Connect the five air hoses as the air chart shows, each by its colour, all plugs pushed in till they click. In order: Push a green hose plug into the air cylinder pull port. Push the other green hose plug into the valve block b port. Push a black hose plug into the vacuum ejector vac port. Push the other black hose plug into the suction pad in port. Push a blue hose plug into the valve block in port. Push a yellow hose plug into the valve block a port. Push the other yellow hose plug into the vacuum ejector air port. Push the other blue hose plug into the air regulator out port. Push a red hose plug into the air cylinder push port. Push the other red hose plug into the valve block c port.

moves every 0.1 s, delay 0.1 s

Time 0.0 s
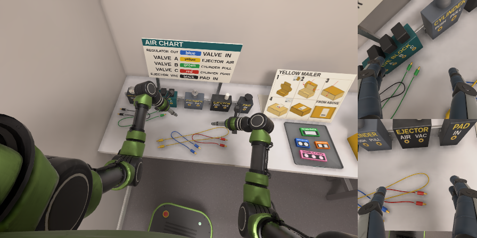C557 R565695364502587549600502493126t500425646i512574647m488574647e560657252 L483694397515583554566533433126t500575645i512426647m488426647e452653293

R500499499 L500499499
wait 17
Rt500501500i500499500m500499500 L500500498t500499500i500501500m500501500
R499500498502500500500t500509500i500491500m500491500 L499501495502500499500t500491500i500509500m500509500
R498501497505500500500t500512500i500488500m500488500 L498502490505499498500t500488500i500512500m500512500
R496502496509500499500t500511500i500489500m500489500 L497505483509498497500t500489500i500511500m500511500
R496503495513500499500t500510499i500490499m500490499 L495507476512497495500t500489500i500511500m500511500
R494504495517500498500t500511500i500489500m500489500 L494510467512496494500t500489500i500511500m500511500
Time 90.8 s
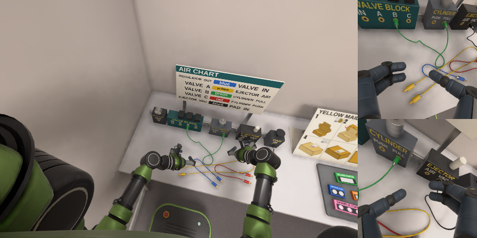C557 R583715343518571568590460518040t500471629i512528630m488528631e554660229 L509715330543573553586486451041t500530629i512472631m488472630e436655233

hold
hold
hold
L505501495500502501500
L511503491500504502500
L517505488501511505500
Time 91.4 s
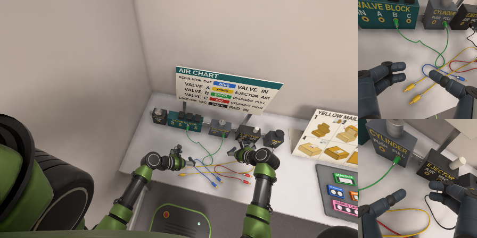C557 R583716343518571568590460518040t500471629i512528630m488528631e554660229 L509717330543574553586486450041t500530629i512472631m488472630e436655233

L521506486502518507500
L524506486505526508500
L526506485509531507500
L526506485514534506500
L525506485518534505500
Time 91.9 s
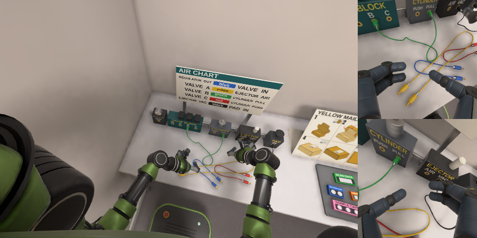C557 R583716343518571568590460518040t500471629i512528630m488528631e554660229 L517719325548575545572496430041t500530629i512472631m488472630e436657239

L525507485521533505500
L525508487522532505500
L527511488522532505500
L529513490521533506500
L530515491518534508500
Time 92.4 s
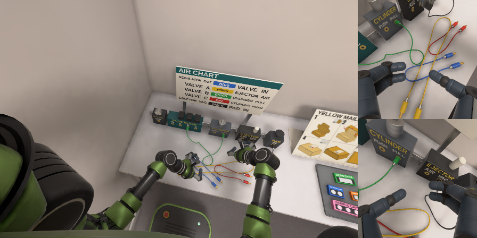C557 R583716343518571568590460518040t500471629i512528630m488528631e554660229 L527722320563567540534522409041t500530629i512472631m488472630e438658246

L530516490513535511500
L527516489507535514500
L524515487502535516500
L520513484497534518500
L517511482494533519500
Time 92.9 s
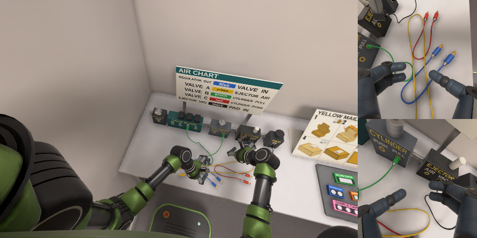C557 R583716343518571568590460518040t500471629i512528630m488528631e554660229 L539729315568571520486539409041t500530629i512472631m488472630e447660259

L514510481491533520500
L512509479489532520500
L510508479489529519500
L508507479490524517500
L505506480493517515500
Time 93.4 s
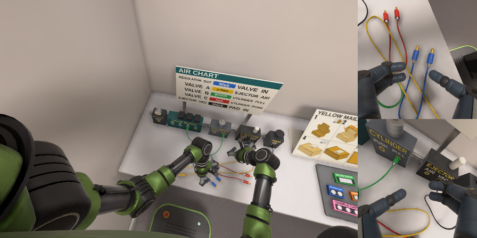C557 R583716343518571568590460518040t500471629i512528630m488528631e553660229 L544734307548586485440521423041t500530629i512472631m488472630e465657275

L503505481496511512500
L501504486498506508500
hold
hold
hold
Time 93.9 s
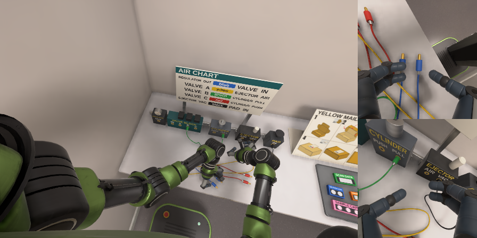C557 R583716342518571568590460518040t500471629i512528630m488528631e553660229 L545736300531591473426506433041t500530629i512472631m488472630e475654280

hold
hold
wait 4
L499505498500499500500t500495500i500505500m500505500
L499511497500497500500
L500516496i500505500m500505500
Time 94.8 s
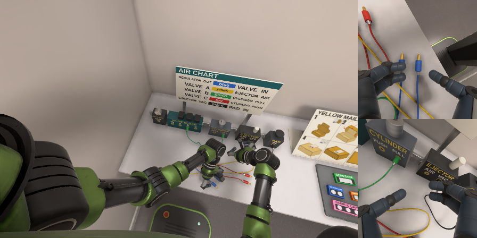C557 R583716342518571568590460518040t500471629i512528630m488528631e553660229 L545737300531591473426505433039t500529629i512472631m488473630e476653280

L500518496500496500500t500495500i500505500m500505500
L500516497t500495500i500505500m500505500
L499513498i500505500m500505500
L500508499501499500500t500495500i500505500m500505500
Lt500495500i500505500m500504500
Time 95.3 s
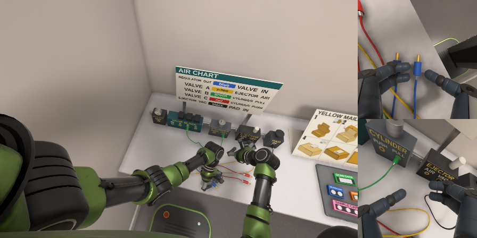C557 R583716342518571568590460518040t500471629i512528630m488528631e553660229 L546743299532591474429505430024t500521629i512480630m488480630e477653281

Li500505500m500504500
Lt500495500i500505500m500504501
L498504497499500501500t500495500i500505500
Li500504500m500504501
Lt500495501i500504501m500504501
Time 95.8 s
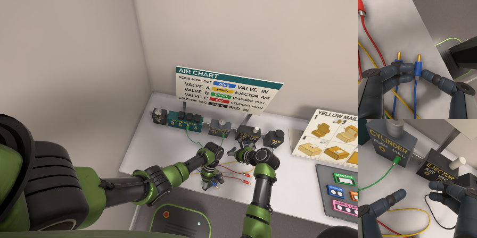C557 R583716343518571568590460518040t500471629i512528630m488528631e553660229 L546743300533591476429507430011t500514629i512487630m488485630e477653281

L498503497t500501500i500499500
L498499497t500501500m500504500
L497493498499499501500t500499499i500501500m500499500
L495482502500496501500t500489494i500507497m500505497
L492471507503490501500t500482488i500513493m500511493
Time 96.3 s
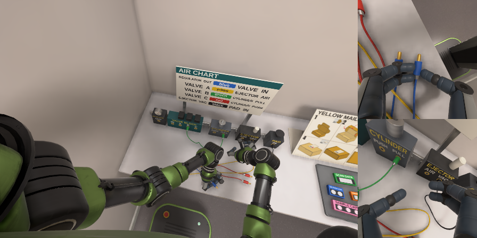C557 R583716343518571568590460518040t500471629i512528630m488528631e553660229 L546743299533591476429507429009t500514630i512487630m488488630e477653280

L484464515506482501500t500484488i500513493m500512493
R498499499 L475462521509474500500t500488491i500511494m500511494
L473468523509473499500t500504507i500500504m500500504
L480479517507481499500t500505508m500500505
Lt500506506i500498503m500498503
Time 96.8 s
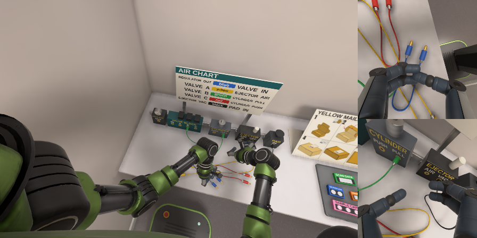C557 R583716342518571568590460518040t500471629i512528630m488528631e553660229 L540731306536593491448512415000t500501623i512496627m488495627e463658272

Lt500495497i500506497m500506497
Lt500492495i500508496m500507496
L500499500500499500500t500495498i500504498m500504498
L499499499t500501502i500500501m500499501
hold
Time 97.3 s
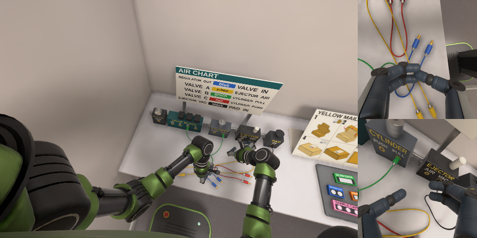C557 R583716343518571568590460518040t500471629i512528630m488528631e553660229 L537728308537593497456515412000t500502627i512497630m488496629e460659270

hold
hold
Li500501499
hold
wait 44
L498497503499500498500t500503501i500499500m500499500
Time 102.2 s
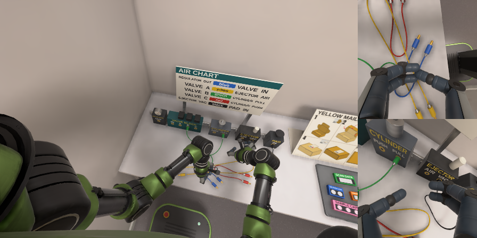C557 R583716343518571568590460518040t500471629i512528630m488528631e553660229 L537728308537593497456515411000t500504628i512496631m488495630e460659270

L496496508497499496500t500512502i500490501m500490501
L494497516495498492500t500518501i500481500m500481500
L492500521493498489500t500522500i500480499m500479500
L495505520492500488500i500484499
L500508513493504490500
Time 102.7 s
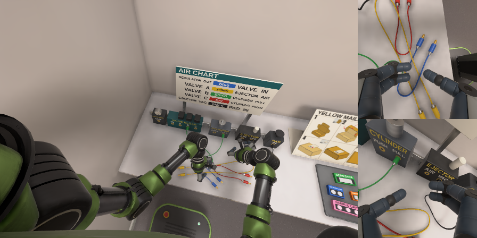C557 R583716343518571568590460518040t500471629i512528630m488528631e553660229 L536728313545589492459513410028t500523630i512479631m488477631e460658272

L511510495497509496500t500504500
L520511478501514503500
L524513469502518506500
L522515469501520507500
L516514473499520506500
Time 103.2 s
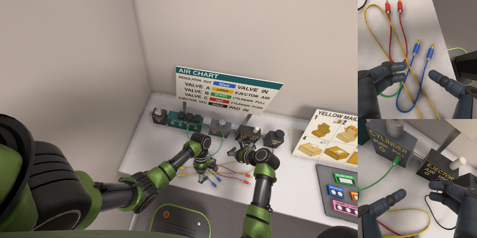C557 R583716342518571568590460518040t500471629i512528630m488528631e553660229 L542732309544588483445511417040t500529629i512472630m488472631e465657276

L510512477499518506500
L505508480499514505500
L502505483500509505500
L501502488
hold
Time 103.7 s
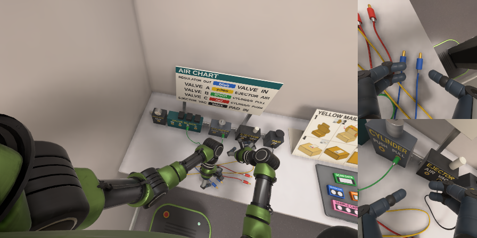C557 R583716342518571568590460518040t500471629i512528630m488528631e553660229 L545736300533591474429506430040t500529629i512472630m488472631e474654279

hold
hold
hold
L500505499501498499500t500496500i500504500m500504500
L501511498502495498500t500495500i500505500m500505500
L501516496503492498500t500495500m500505500
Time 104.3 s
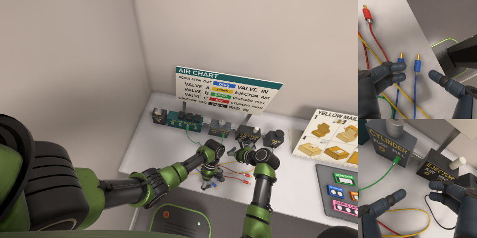C557 R583716343518571568590460518040t500471629i512528630m488528631e553660229 L545737299532591474429505430039t500528629i512473630m488472631e474654279

L501518496503492497500t500495500i500505500m500505500
L501516497503493497500t500497499i500502499m500502499
L500513499502494498500t500491496i500506498m500506498
L500508499t500498499i500501499m500502499
Lt500494498i500505499m500505499
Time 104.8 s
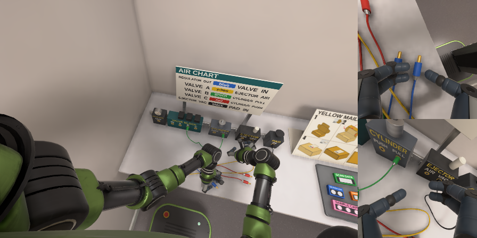C557 R583716343518571568590460518040t500471629i512528630m488528631e553660229 L546743299537591480435510425027t500522629i512479630m488478630e473655277

Lt500503503i500499502m500499502
hold
Lt500505503m500498503
hold
Lt500499502i500504500m500502502
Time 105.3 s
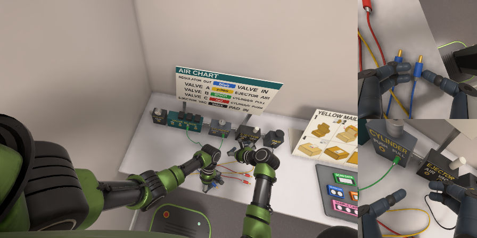C557 R583716343518571568590460518040t500471629i512528630m488528631e553660229 L546744299537591482437510423020t500518628i512480631m488482629e473655277

Lt500497502i500505500m500504502
Li500505500m500504501
Lt500496501i500505500m500505501
Lt500495501i500505500m500505501
Li500505500
Lt500501500i500505500m500499501
